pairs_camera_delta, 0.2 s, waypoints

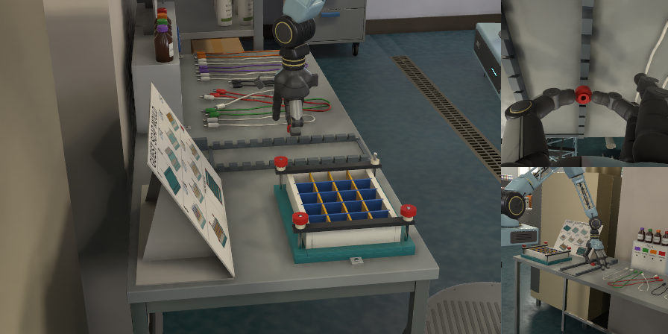R 112 -104 2031, 1 88 48, -11 -48 87, 25, tips 0 -27 158, 30 95 176, 0 22 160, -30 100 175. Base. Camera 1736, -2 -90 -44

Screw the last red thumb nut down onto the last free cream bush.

position x=+0 y=+3 z=+0 rotation rx=-0.3 ry=-0.1 rz=+0.0 grip=-15 thumb thumb_x=+0 thumb_y=+5 thumb_z=-2 index index_x=+0 index_y=+0 index_z=+0 middle middle_x=+0 middle_y=-10 middle_z=-4 ring ring_x=+0 ring_y=+0 ring_z=+0 | base forward=+0 left=+0 turn_left=+0.0
